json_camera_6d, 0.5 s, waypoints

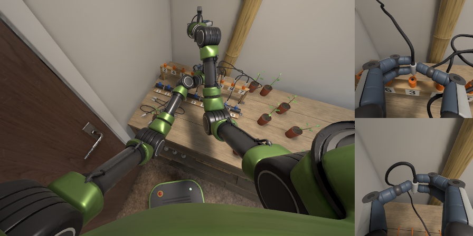R 126 -487 701, 31 -69 65, 95 20 -25, 5, tips 0 -11 128, 12 11 130, -12 12 130. L 167 -309 830, 28 -71 65, 95 31 -7, 5, tips 0 11 127, 12 -11 129, -12 -12 130. Base. Camera 1608, 0 -51 -86
{"right": {"position": [0.126, -0.487, 0.701], "rotation": [-0.044, -0.697, -0.715, 0.948, 0.196, -0.249], "gripper": 0.005, "thumb": [0.000, -0.011, 0.128], "index": [0.012, 0.011, 0.130], "middle": [-0.012, 0.012, 0.130]}, "left": {"position": [0.167, -0.309, 0.830], "rotation": [0.155, -0.636, -0.756, 0.948, 0.310, -0.066], "gripper": 0.005, "thumb": [0.000, 0.011, 0.127], "index": [0.012, -0.011, 0.129], "middle": [-0.012, -0.012, 0.130]}, "base": [0.000, 0.000, 0.000]}

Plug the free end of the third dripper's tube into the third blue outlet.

{"right": {"position": [0.125, -0.488, 0.700], "rotation": [-0.043, -0.699, -0.714, 0.948, 0.196, -0.249], "gripper": 0.000, "thumb": [0.000, -0.001, 0.122], "index": [0.012, 0.003, 0.126], "middle": [-0.012, 0.003, 0.126]}, "left": {"position": [0.166, -0.307, 0.834], "rotation": [0.157, -0.638, -0.754, 0.949, 0.310, -0.065], "gripper": 0.000, "thumb": [0.000, 0.002, 0.122], "index": [0.012, -0.003, 0.126], "middle": [-0.012, -0.003, 0.126]}, "base": [0.000, 0.000, 0.000]}
